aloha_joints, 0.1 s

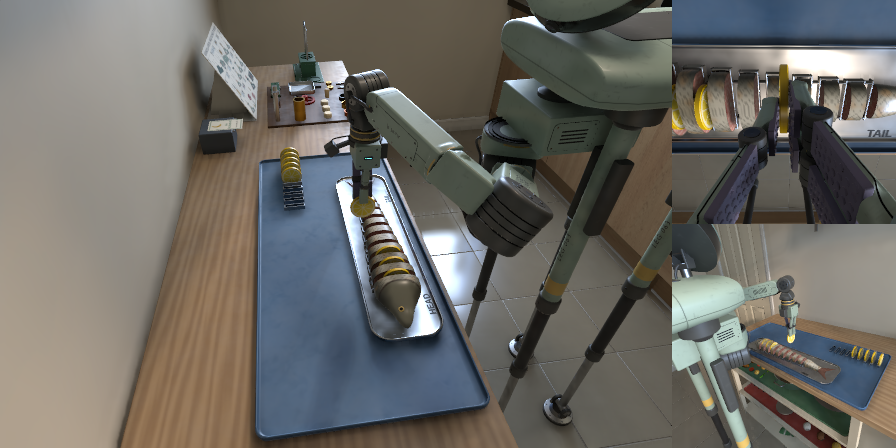R joints -66 107 61 127 59 100 -68, 552 -18 145, 1 -1 -100, 0 -100 1, 7. Torso joints 563. Base. Camera 708 758 700, -9 -77 -63, -99 14 -2
[-1.154, 1.869, 1.068, 2.213, 1.030, 1.753, -1.189, 0.06, 0.563, 0.000, 0.000, 0.000]

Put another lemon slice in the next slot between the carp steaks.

[-1.336, 1.844, 1.024, 2.291, 0.994, 1.769, -1.090, 0.06, 0.564, 0.000, 0.000, 0.000]
